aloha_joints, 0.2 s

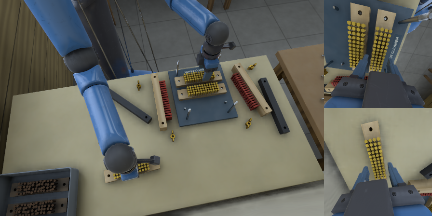R joints 30 8 84 0 -92 100, 430 -422 72, 0 0 -100, -76 65 0, 56. L joints -22 5 90 0 -95 -114, 442 70 82, 0 0 -100, -70 72 0, 56. Torso joints 809. Base. Camera 564 -412 789, -23 31 -92, 82 57 -1
[-0.382, 0.092, 1.565, 0.002, -1.658, -1.989, 0.59, 0.532, 0.140, 1.472, -0.005, -1.613, 1.751, 0.59, 0.809, 0.000, 0.000, 0.000]

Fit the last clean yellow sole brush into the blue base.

[-0.382, 0.092, 1.566, 0.003, -1.658, -1.988, 0.59, 0.518, 0.146, 1.460, 0.003, -1.604, 1.764, 0.59, 0.809, 0.000, 0.000, 0.000]
